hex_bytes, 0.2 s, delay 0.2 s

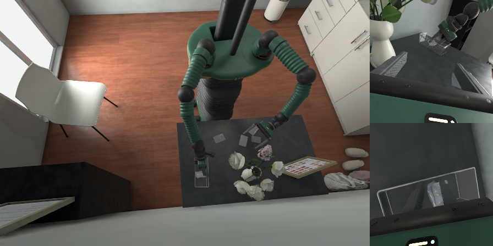R 175 1338 189, 24 84 -48, -1 -49 -87, 36. L 476 1218 376, -80 27 -54, -56 0 83, 110. Base. Camera 2105, 3 93 38, 100 -3 0

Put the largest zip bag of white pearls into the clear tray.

87B87A619800800800ACF800800800800800800000800800800
